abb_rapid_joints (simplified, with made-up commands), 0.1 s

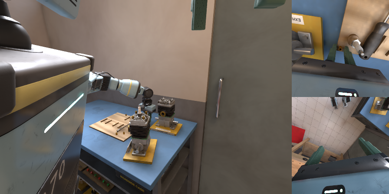R joints 144 19 -77 84 -53 116 -102, 358 -75 534, 0 0 -100, 0 100 0, 110. L joints 58 83 -64 72 91 -69 36, 360 667 26, -1 0 -100, -73 68 1, 24. Torso joints 485. Base. Camera 236 -255 489, 12 95 -30, 99 -14 -4
T_ROB_R: MoveAbsJ [143.6,19.2,-76.9,84.5,-52.6,115.5,-101.6], v10, fine, tool0;
T_ROB_R: g_MoveTo 110.0;
T_ROB_L: MoveAbsJ [58.3,82.6,-63.9,72.5,90.6,-69.4,35.5], v10, fine, tool0;
T_ROB_L: g_MoveTo 24.0;
Set_torso [485.0];
Set_base [0.0,0.0,0.0];

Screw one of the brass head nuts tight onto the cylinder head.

T_ROB_L: g_MoveTo 0.0;
Set_base [-0.1,0.0,0.0];
